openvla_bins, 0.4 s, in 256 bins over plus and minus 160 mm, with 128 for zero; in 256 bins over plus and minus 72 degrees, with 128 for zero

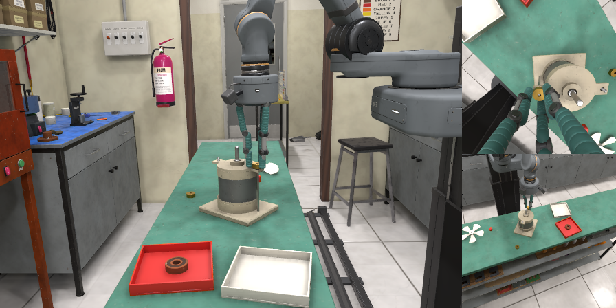R 63 17 882, 4 97 24, -100 4 2, 24. Base. Camera 1232, -3 -97 -24

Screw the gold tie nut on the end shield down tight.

128 128 128 131 203 147 36 128 128 128
